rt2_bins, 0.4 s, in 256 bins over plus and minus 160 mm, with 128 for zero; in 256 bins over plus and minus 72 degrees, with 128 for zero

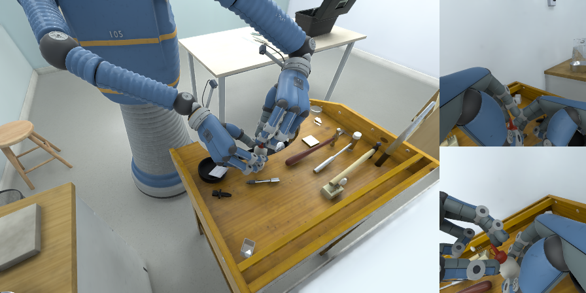R 670 528 304, 6 86 -51, 100 -7 0, 35, tips 26 43 198, 41 103 200, 10 104 199, -19 69 91. L 662 535 383, 24 -44 -86, -96 4 -29, 33, tips 26 -45 198, 42 -104 199, 11 -105 200, -19 -64 106. Camera 1114 358 826, -69 6 -72, 10 100 -1

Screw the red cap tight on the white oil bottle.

0 128 128 126 128 128 128 221 128 128 128 128 128 128 128 128 128 128 128 128 129 128 126 150 140 133 198 128 128 128 128 128 128 128 128 128 128 128 128
